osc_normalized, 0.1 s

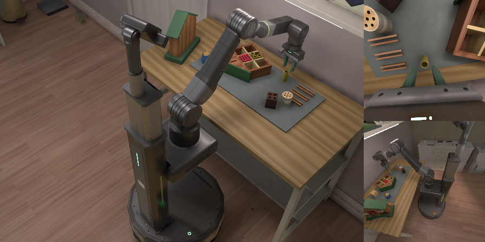R 694 -96 101, 0 0 -100, 8 100 0, 39. Base. Camera -717 -841 1387, 44 49 -75, 74 -67 0

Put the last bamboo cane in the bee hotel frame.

[0.002, 0.003, -0.041, 0.000, 0.000, 0.000, 0.29, 0.000, 0.000, 0.000]
